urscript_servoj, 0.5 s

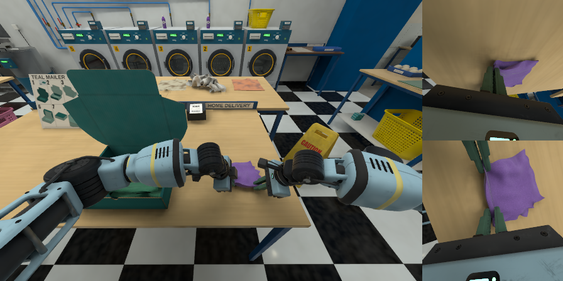R joints 97 56 -91 118 -110 54 -24, 475 -178 24, 25 38 -89, 97 -9 23, 10. L joints 95 14 -86 95 -117 66 -15, 486 -79 26, 19 -40 -90, 97 -9 24, 3. Torso joints 419. Base. Head 0 42. Camera 191 0 513, 74 0 -67, 0 -100 0
servoj([1.6964, 0.9840, -1.5799, 2.0550, -1.9138, 0.9404, -0.4103]) # right
rq_move(232) # right
servoj([1.6667, 0.2408, -1.5097, 1.6656, -2.0427, 1.1440, -0.2651]) # left
rq_move(248) # left
set_torso([0.419])
set_base([0.000, 0.000, 0.0000])
set_head([-0.0014, 0.7336])

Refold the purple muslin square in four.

servoj([1.7529, 0.9886, -1.5352, 2.0639, -1.8328, 1.0068, -0.4276]) # right
rq_move(253) # right
servoj([1.7185, 0.2370, -1.4698, 1.6646, -1.9776, 1.1957, -0.2800]) # left
rq_move(255) # left
